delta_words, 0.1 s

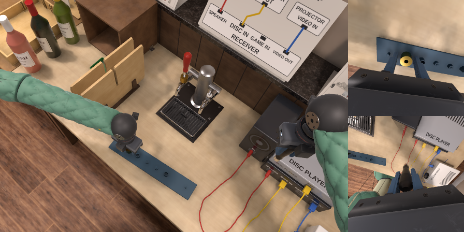R 342 681 251, 0 100 0, 99 0 -11, 26. L -115 1047 383, 0 100 0, 84 0 -54, 42. Base. Camera 1073, 6 89 45, 100 -6 0

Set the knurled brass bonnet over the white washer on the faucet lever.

R right 0 close 26 L right 0 B500500500
